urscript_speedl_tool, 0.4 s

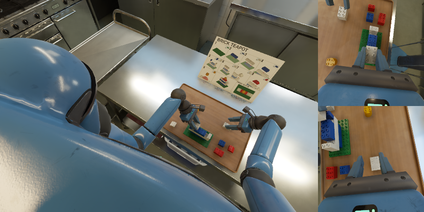R 416 778 325, -51 80 32, 54 1 84, 46. L 206 747 304, 51 79 -34, -56 0 -83, 31. Base. Camera 1696, 0 87 50, 100 0 0

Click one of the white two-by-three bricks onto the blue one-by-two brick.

speedl(in_tool([-0.020, 0.016, -0.006, -0.01, 0.07, -0.01]), a=5) # right
rq_move(130) # right
speedl(in_tool([-0.001, 0.002, 0.003, 0.00, 0.00, 0.00]), a=5) # left
rq_move(255) # left
set_base([0.000, 0.000, 0.000])
